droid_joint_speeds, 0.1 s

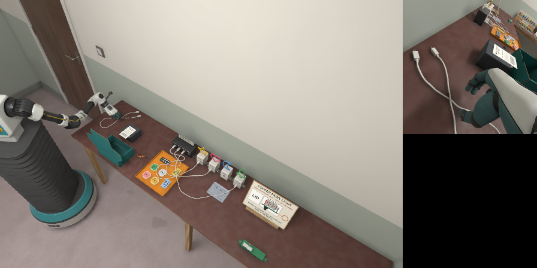R joints 22 27 64 -13 -96 115, 405 -569 49, 12 -10 -99, -58 -82 2, 39, tips 15 20 124, 24 74 125, 6 74 125, -10 40 66, -21 40 59. Torso joints 412. Base. Camera -1110 -1246 1617, 65 -3 -76, 1 -100 4

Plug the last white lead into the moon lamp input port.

[0.69, -0.06, -1.18, -0.09, 0.35, -0.25, 0.58, 0.000, 0.000, 0.000, 0.000, 0.000, 0.000, 0.000, 0.000, 0.000, 0.000, 0.000, 0.000, 0.000, 0.000, 0.000, 0.000, 0.000, 0.000, 0.00]
